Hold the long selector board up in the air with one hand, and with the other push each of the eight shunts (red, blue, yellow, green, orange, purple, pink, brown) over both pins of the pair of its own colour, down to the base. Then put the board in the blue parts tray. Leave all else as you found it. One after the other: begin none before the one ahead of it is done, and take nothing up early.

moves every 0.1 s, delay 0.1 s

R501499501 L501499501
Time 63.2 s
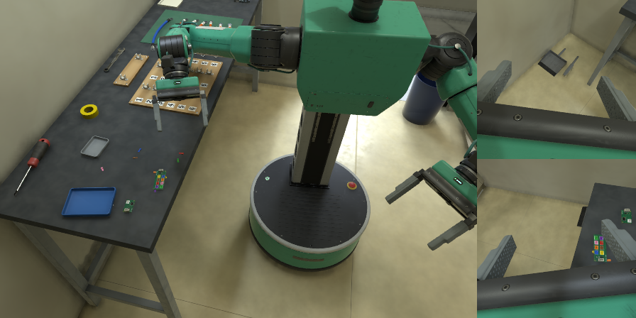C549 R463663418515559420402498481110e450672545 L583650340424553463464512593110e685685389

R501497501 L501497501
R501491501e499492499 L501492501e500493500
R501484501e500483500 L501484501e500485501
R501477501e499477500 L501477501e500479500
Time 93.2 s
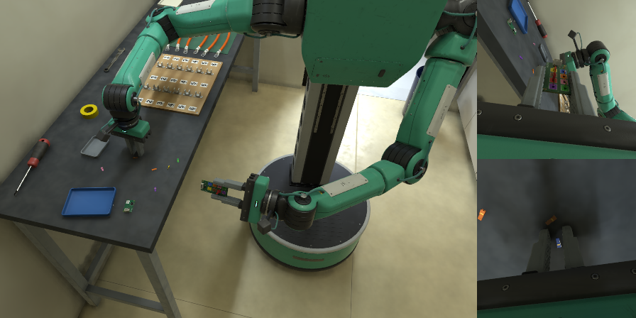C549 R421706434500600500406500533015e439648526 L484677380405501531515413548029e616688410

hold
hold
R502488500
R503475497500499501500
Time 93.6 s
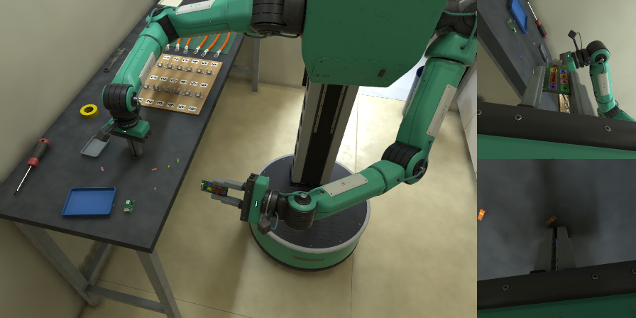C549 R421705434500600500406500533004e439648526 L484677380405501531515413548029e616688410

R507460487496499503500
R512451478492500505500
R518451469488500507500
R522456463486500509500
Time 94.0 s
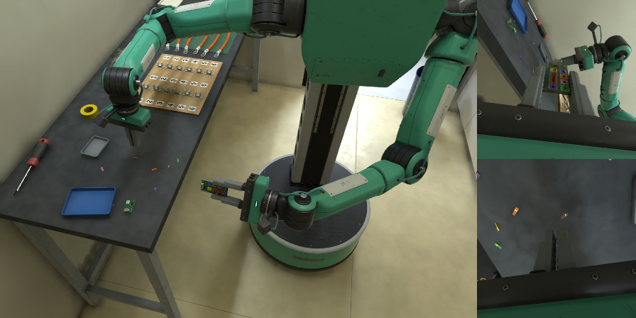C549 R424688427495600492405498533004e437647524 L484677380405501531515413548029e616688410

R525461458485499510500
R528466456485499509500e485484476
R531470454486499507500
R533474454487499506500
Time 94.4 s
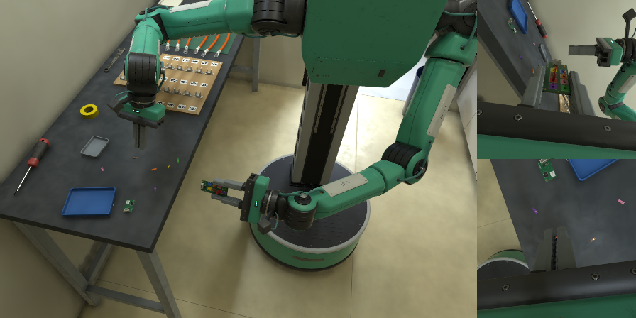C549 R435672408482594471406492533004e432644516 L484677380405501531515413548029e616688410

R536478453489499504500
R539482454491498502500
R541486457493498500500
R545490459495499498500
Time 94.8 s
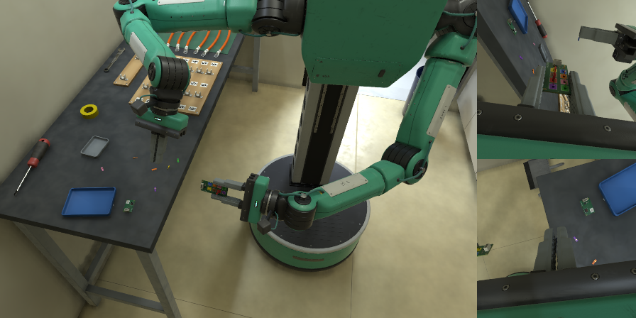C549 R451664388478587457406492532004e424627498 L484678380405501531515413548029e616688410

R549496462497499496500e501425437
R552503467498499496500e510440435
R554511475498499496500
R553515483499499496500
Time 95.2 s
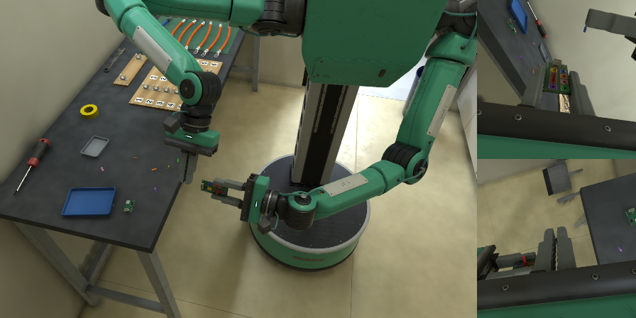C549 R472664373482587453405497532004e424596472 L484678380405501531515413548029e616688410

R543515493
R528512499e513487469
R514506502e507493485
R505501502e502498495
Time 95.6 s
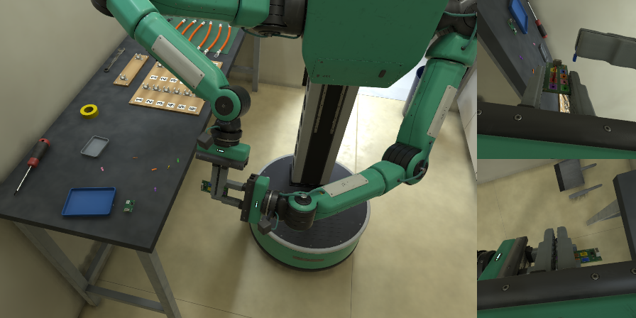C549 R488670370484587453405500531004e431585452 L484677380405501531515413548029e616688410

R501499501500500499500e500499500
Re500500500
hold
R500500501
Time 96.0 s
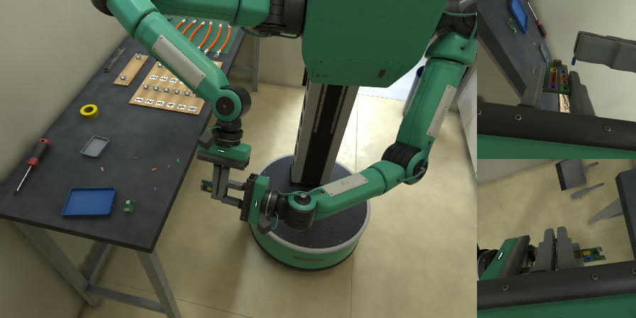C549 R488671370485587453405501531004e431584451 L484677380405501531515413548029e616688410

R494500504
R488500507499500500500
R485501509
R484502510
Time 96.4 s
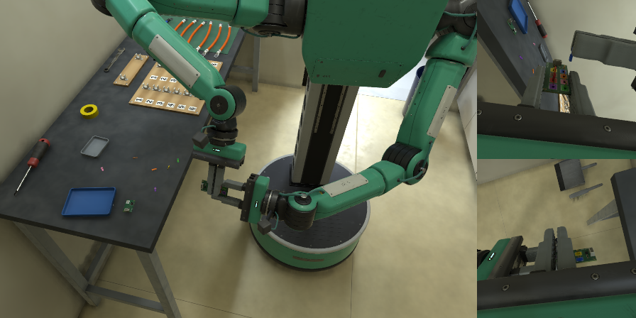C549 R484671371485587452405501531004e430586455 L484677380405501531515413548029e616688410

R489502509
R495502507
R499502506
R501501506
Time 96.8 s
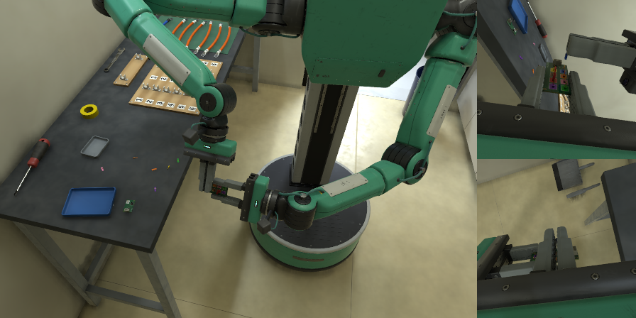C549 R480672375485587452405501531004e427591462 L484677380405501531515413548029e616688410

R502500505
hold
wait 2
R501500502
R502501504500500501500
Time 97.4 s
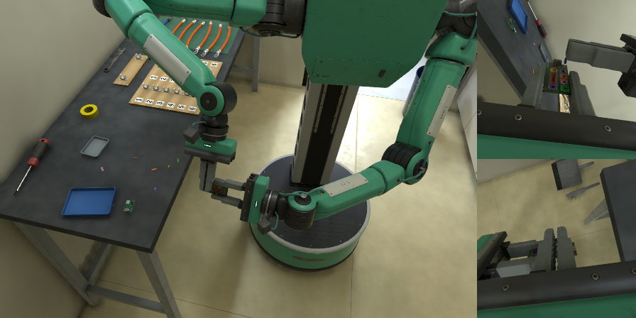C549 R480673376485587452405501531004e426592463 L484677380405501531515413548029e616688410

R502501505
R503502505
R502501504
hold
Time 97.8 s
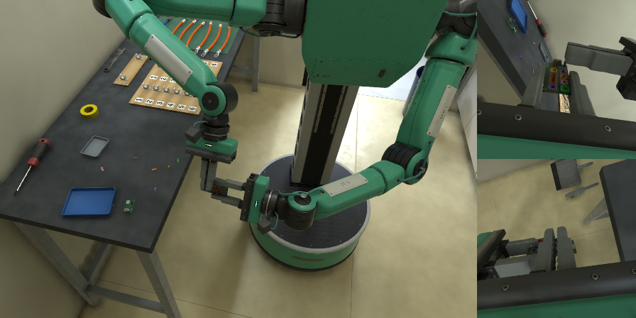C549 R480674377484586452405500531004e426592463 L484678380405501531515413548029e616688410

hold
R501499501
R501498501501500500509
hold
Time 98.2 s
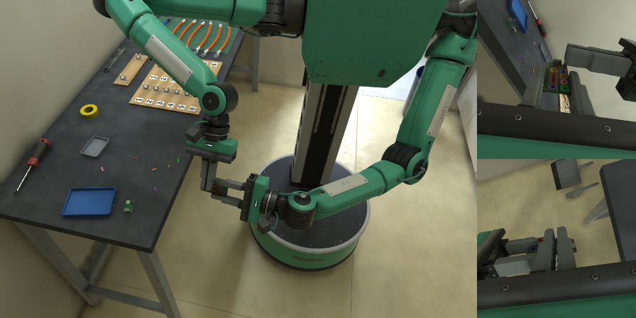C549 R480674377485587452405500531004e426592464 L484678380405501531515413548029e616688410

R501498501500500500500
hold
R500498500
R499497496
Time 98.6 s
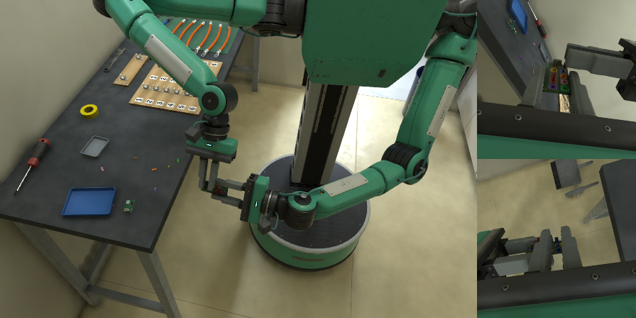C549 R480674377485587453405500531013e426592464 L484677380405501531515413548029e616688410

R499495493
R500496494
R500498497500500500487
R500500499
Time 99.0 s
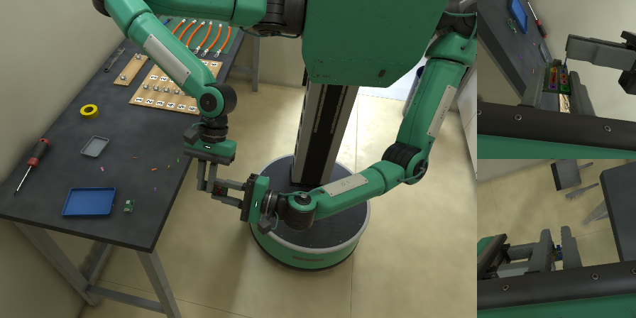C549 R479673375485587453405500531013e426591462 L484677380405501531515413548029e616688410

R501501500
R502501502
R502501503
R502501505
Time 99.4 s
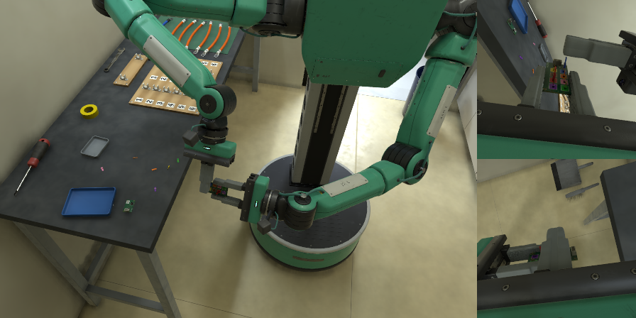C549 R479674375485587453405500531000e427591462 L484677380405501531515413548029e616688410

R502502506
R503502506
R503503506
R502502505
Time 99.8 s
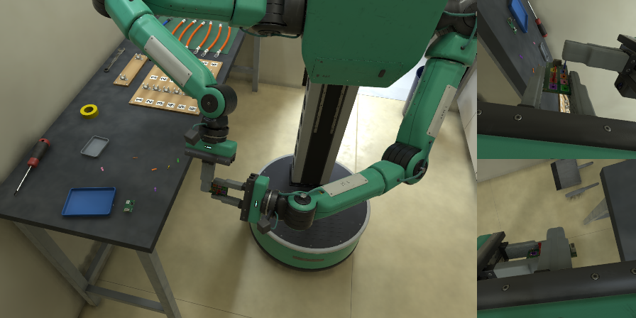C549 R480675376485587452405500531000e426592463 L484678381405501532515413548029e616688410

hold
hold
R502501503
hold
R502501504
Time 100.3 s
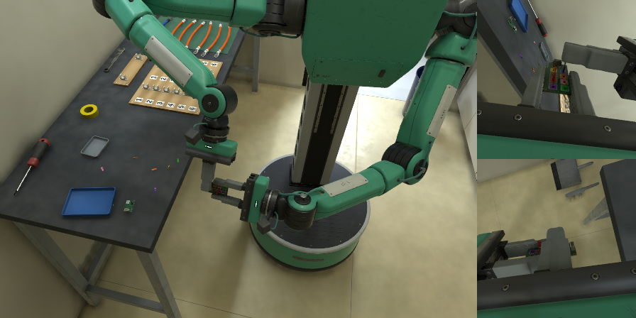C549 R480675377485586452405500531000e426592463 L484678381405501532515413548029e616688410

hold
hold
hold
R500497497
R496494493
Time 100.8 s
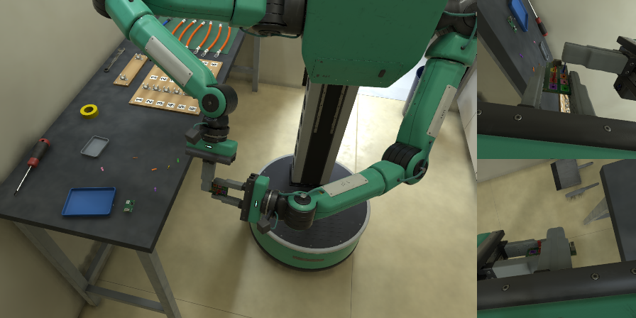C549 R480675377485586452405500531000e426592463 L484678381405501532515413548029e616688410

R488492493
R479493498500500500520
R468497510500500502500
R461503523501500505500
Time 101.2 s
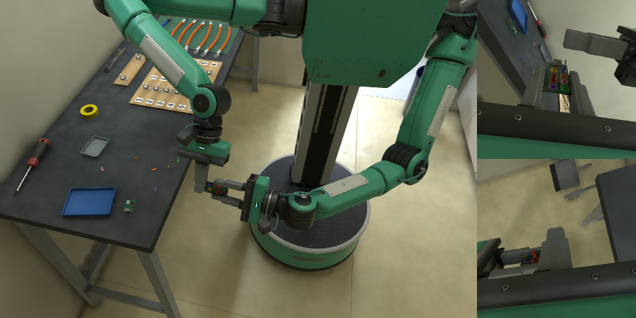C549 R475673374485587453405500531006e425593467 L484677380405501531515413548029e616688410

R462509535502500505500
R467515543505500505500
R473520548509500502500e508570557
R476524550514501498500
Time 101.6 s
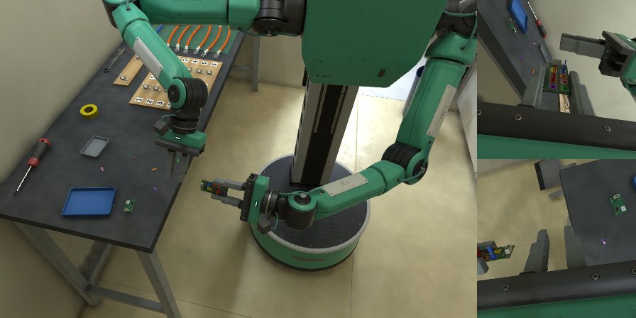C549 R458676387480587456405493531020e422618491 L484677380405501531515413548029e616688410

R479528550520501493500
R482532548524500489500
R485538543523500487500
R489541536521500488500
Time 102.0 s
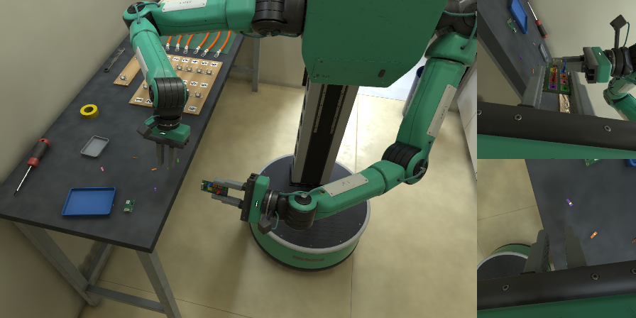C549 R449689408489597480404495529020e428636508 L484677380405501531515413548029e616688410

R494533524513500493500e498493498
R498521511
R500510504
hold
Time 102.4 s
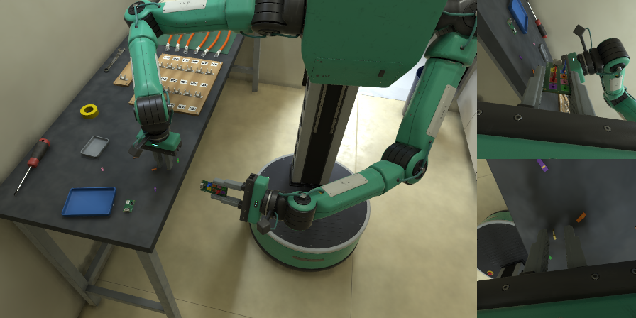C549 R445703418500600500404500528020e428636509 L484677380405501531515413548029e616688410

hold
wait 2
R501500501
R501502501
R500502501
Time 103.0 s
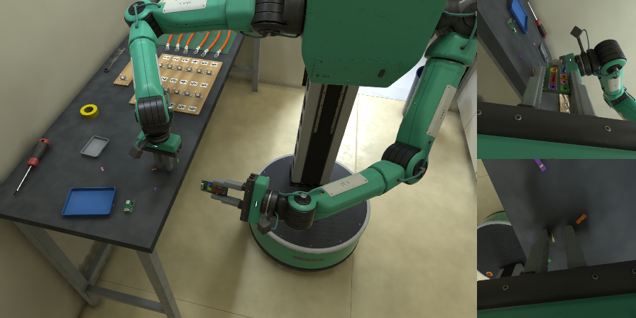C549 R445704419500600500404500528020e428636509 L484677380405501531515413548029e616688410

hold
R499499502
R497498502
R496497502
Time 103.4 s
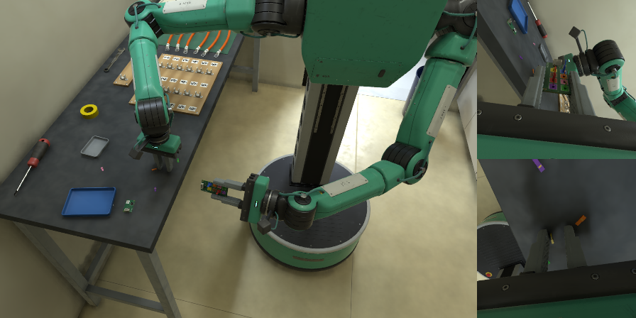C549 R445705419500600500404500528020e428636510 L484677380405501531515413548029e616688410

R497497502
R500497501
R502497498
R505497495
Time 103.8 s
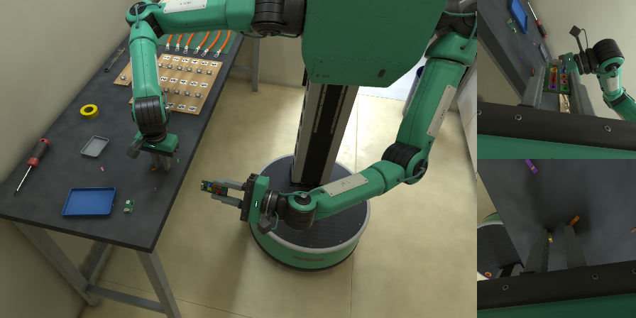C549 R443704419500600500404500528020e429637510 L484677380405501531515413548029e616688410

R506498494
R504498496
hold
hold
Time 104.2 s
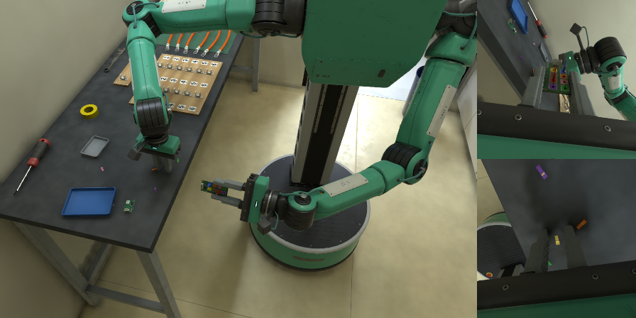C549 R445704417500600500404500528020e427634507 L484677380405501531515413548029e616688410

R501499501500499500496
R502501501
R502502500500499500500
R502503500
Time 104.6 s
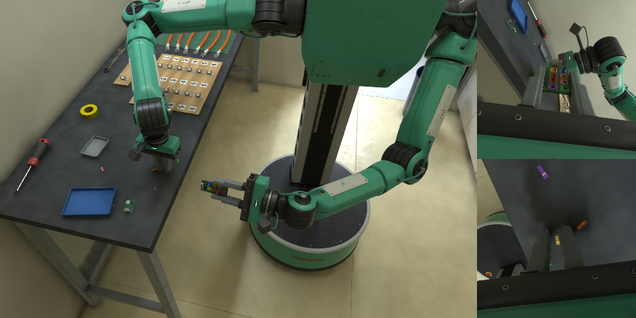C549 R445704417500600500404500528016e427634507 L484677380405501531515413548029e616688410

R501504501
R501505501
R501504501
R501499501
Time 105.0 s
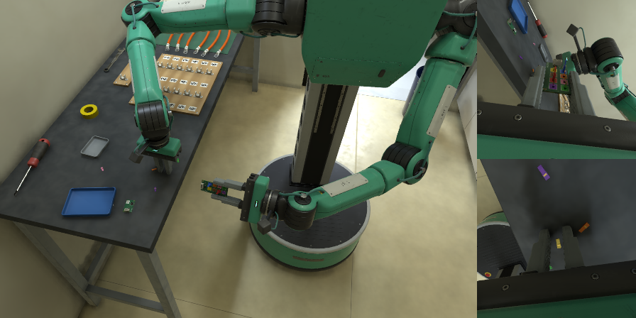C549 R445706417500600500404500527016e427634506 L484677380405501531515413548029e616688410

hold
hold
hold
hold
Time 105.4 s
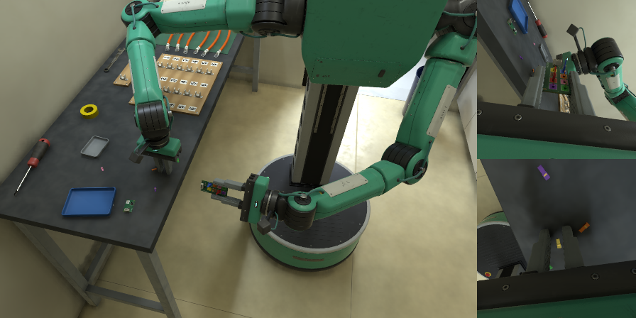C549 R445706417500600500404500527016e427634506 L484678380405501531515413548029e616688410

hold
hold
R501499501500499500490
hold
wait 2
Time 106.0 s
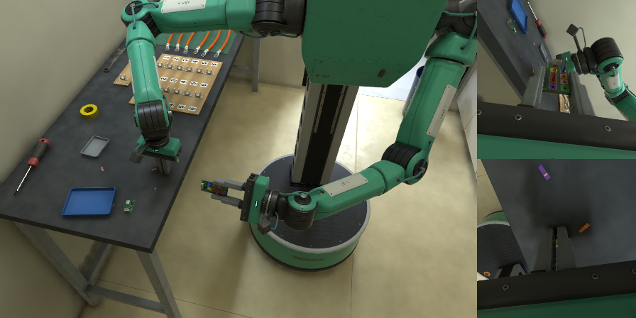C549 R445706417500600500403500526004e427634506 L484677380405501531515413548029e616688410

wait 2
R501487500
R502473498499501501500
R503458490493501504500
R505448481487500508500
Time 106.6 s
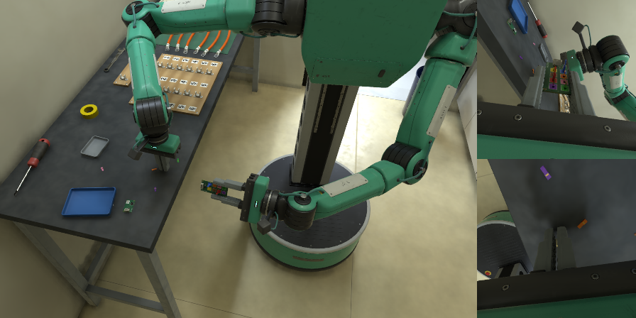C549 R445701416499600500404500527004e427634507 L484677380405501531515413548029e616688410

R508445471483500510500
R512448463481501511500
R516453456481501510500e488472475
R520459453482500508500e487457466
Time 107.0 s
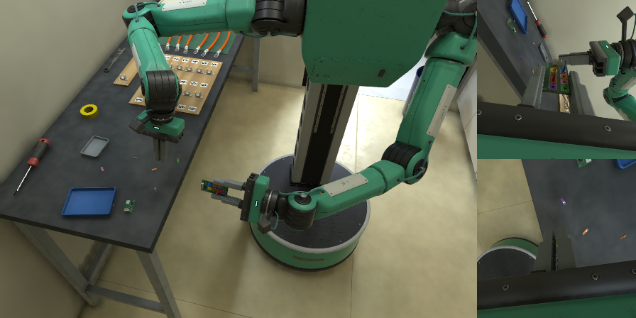C549 R448678404486596476404493528004e427634505 L484677380405501531515413548029e616688410

R526467451485500505500
R533474451489500502500
R541485455493500498500
R548495461495500496500
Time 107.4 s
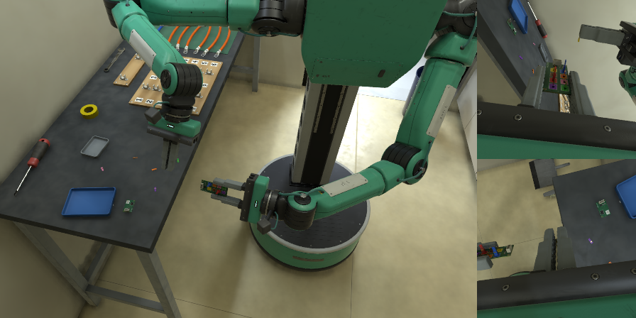C549 R459664383478588457405492531004e422610486 L484677380405501531515413548029e616688410

R553507472497500495500e515454439
R554515483498500495500e518471442
R544517494e515485455
R529513500500500498500e510493471
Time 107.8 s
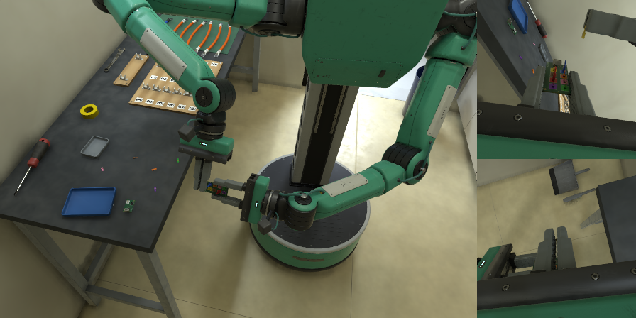C549 R480667370483587453405499531004e428588459 L484677380405501531515413548029e616688410

R514507502
R505501502
hold
R501500501500499500500
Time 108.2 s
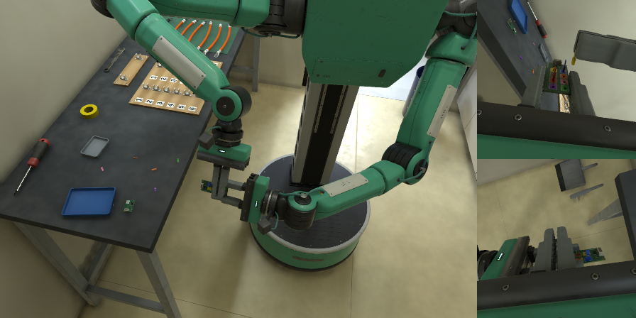C549 R488670370485587453405500531004e431586451 L484677380405501531515413548029e616688410

hold
R501499501
R500499502
R494502503
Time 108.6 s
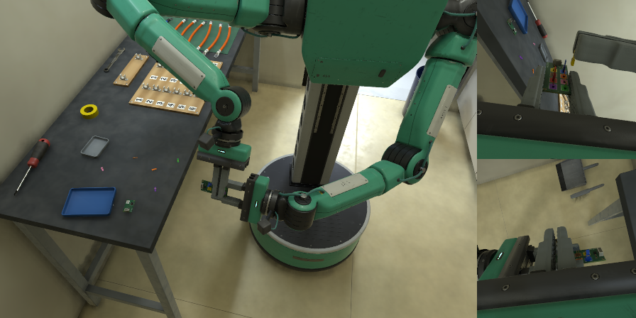C549 R488671370485587453405500531004e431586451 L484677380405501531515413548029e616688410

R487505504501501500500
R483507506
R484507507
R489506507
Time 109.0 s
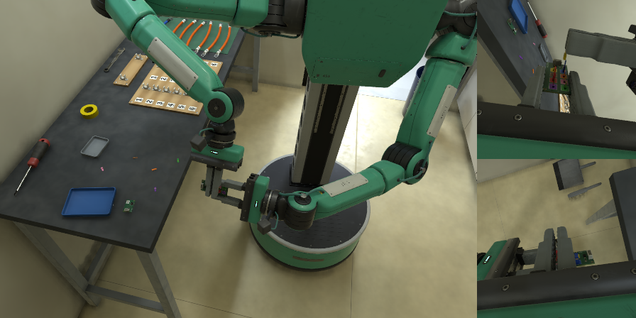C549 R483673371485587454405500531004e429589456 L484677380405501531515413548029e616688410

R494504506
R499503506
R501502506
R502501504
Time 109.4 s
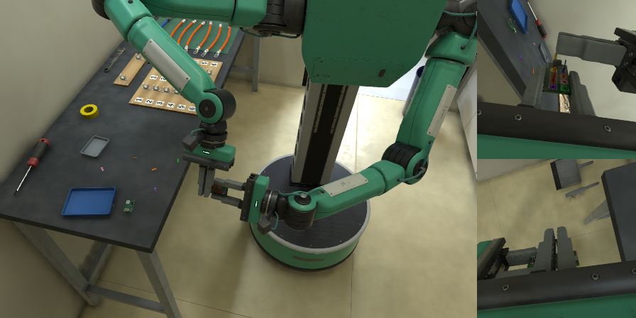C549 R479675373485587454405500531004e427592460 L484677380405501531515413548029e616688410

hold
hold
hold
R501499502
R502500504
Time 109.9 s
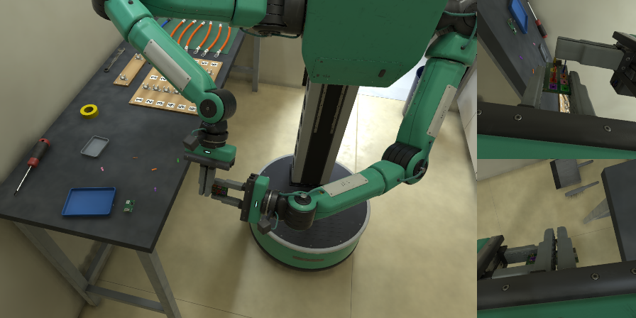C549 R479676374485587454405500531004e427592460 L484677380405501531515413548029e616688410

R502501505
R502501505
hold
hold
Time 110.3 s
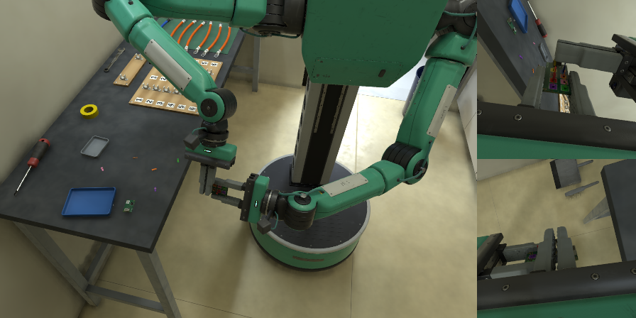C549 R480676375485587453405500531004e426593461 L484678381405501531515413548029e616688410

R501500502
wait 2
R501499501
R501499500500499500509
hold
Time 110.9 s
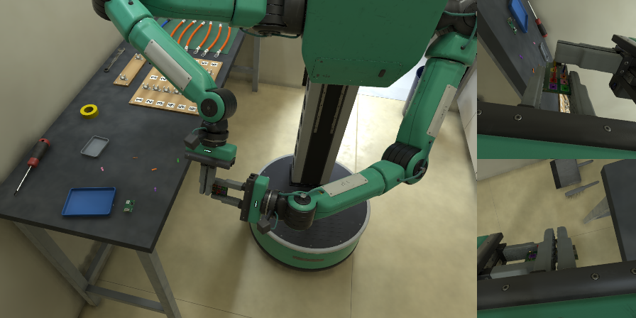C549 R480677375485587453405500531006e426593461 L484678380405501531515413548029e616687410

R501498500500500500500
hold
hold
R500497498
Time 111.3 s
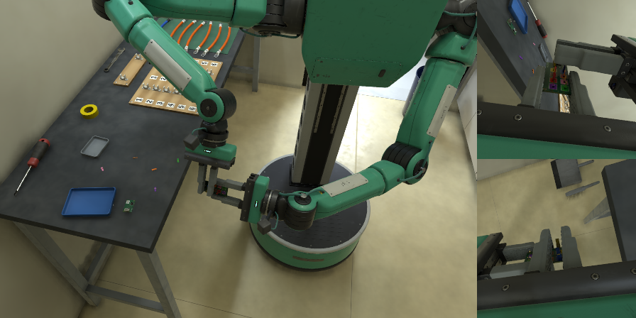C549 R480676375485587453405500531013e426593461 L484677380405501531515413548029e616688410

R499495495
R499496495
R500498497499500500487
R500500499
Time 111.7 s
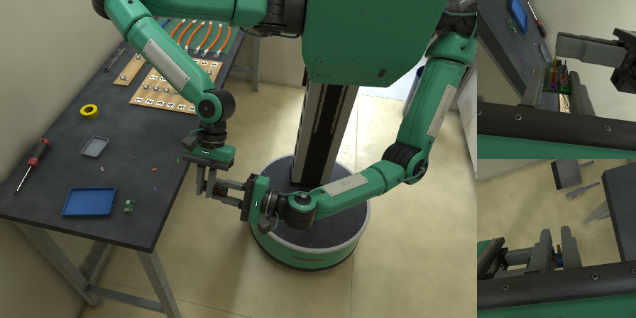C549 R479675373485587453405501531013e427592461 L484677380405501531515413548029e616688410

R501501501
R501501502
R502501503e502496497
R503501505e502495498
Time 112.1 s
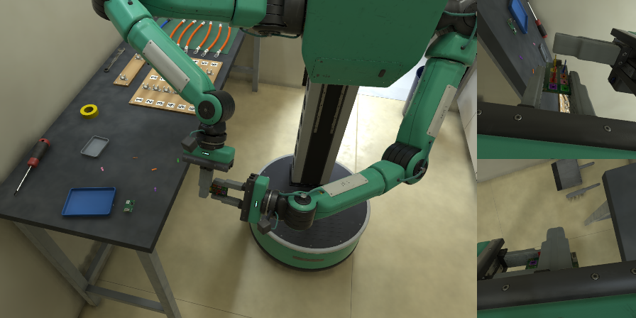C549 R479676373485587453405501531000e427592460 L484677380405501531515413548029e616688410

R503502506e502495498
R503503507
R502503507
hold
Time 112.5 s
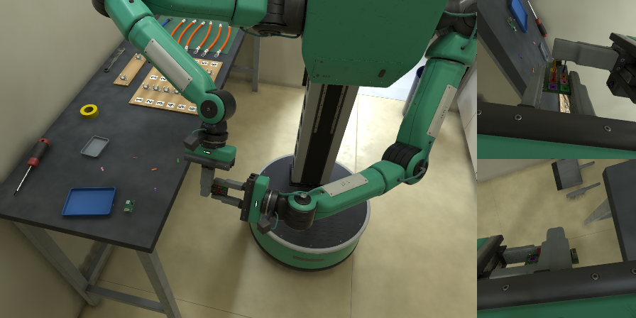C549 R480677375485587452405501531000e427590460 L484678381405501532515413548029e616688410

hold
hold
R502501503
R502501504
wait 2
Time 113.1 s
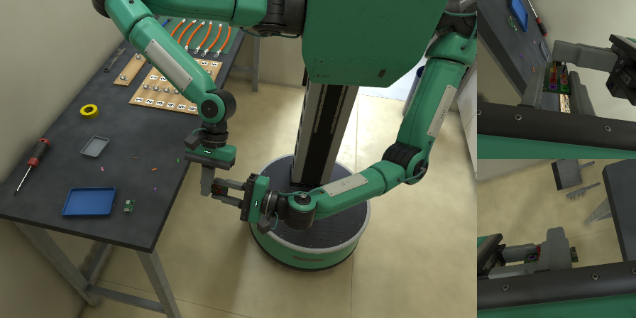C549 R480678375485586452405501531000e427591461 L484678381405501532515413548029e616688410

hold
R499498498
R496495493
R488492493
R480492496500498501526
